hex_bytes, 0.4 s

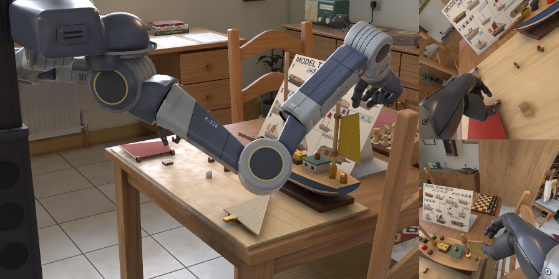R 332 358 1305, -23 83 51, 87 -6 50, 18, tips 15 30 124, 24 63 126, 6 63 125, -10 40 66, -22 39 60. L -117 593 1738, 0 100 0, -85 0 -52, 11, tips 15 -28 125, 15 -65 126, 7 -44 74, -10 -40 66, -21 -40 59. Base. Camera 651, 0 32 95, 100 1 0

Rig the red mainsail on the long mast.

800800800800800800D078008008008008008008008008008008008008008008008157E888980A7E87FCE5C7FF7F3800800800800800800800800800800800800800800800800
